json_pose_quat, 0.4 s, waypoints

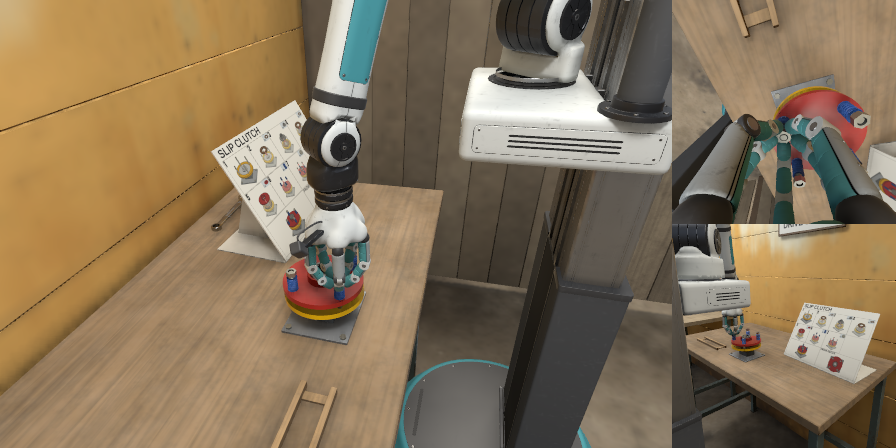R 341 303 128, 0 0 -100, 36 -93 0, 15, tips 0 -15 146, 15 -5 147, 10 13 147, -9 12 147, -14 -5 146. Base. Camera 146 864 591, 28 -81 -51, -95 -30 -4
{"arm": {"position": [0.341, 0.303, 0.128], "rotation": [0.001, 0.983, 0.183, -0.002], "gripper": 0.015, "thumb": [0.000, -0.015, 0.146], "index": [0.015, -0.005, 0.147], "middle": [0.010, 0.013, 0.147], "ring": [-0.009, 0.012, 0.147], "little": [-0.014, -0.005, 0.146]}, "base": [0.000, 0.000, 0.000]}

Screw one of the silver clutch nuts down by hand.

{"arm": {"position": [0.341, 0.304, 0.128], "rotation": [0.002, 0.976, -0.219, -0.001], "gripper": 0.000, "thumb": [0.000, -0.014, 0.146], "index": [0.010, -0.001, 0.144], "middle": [0.006, 0.009, 0.144], "ring": [-0.005, 0.008, 0.145], "little": [-0.011, -0.004, 0.145]}}
